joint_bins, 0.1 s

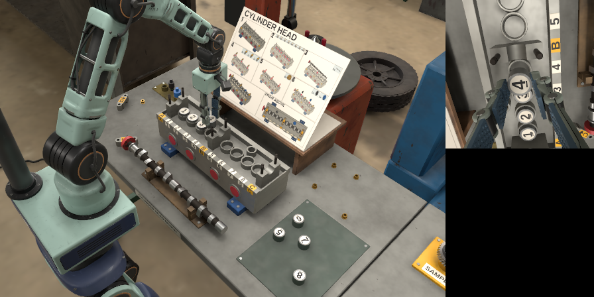R joints -11 27 -2 107 1 46 -91, 493 79 207, 0 0 -100, -99 -17 0, 34. Torso joints 428. Base. Camera -175 -737 1120, 47 53 -71, 75 -66 0

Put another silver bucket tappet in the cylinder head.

128 130 128 129 128 125 128 0 128 128 128 128
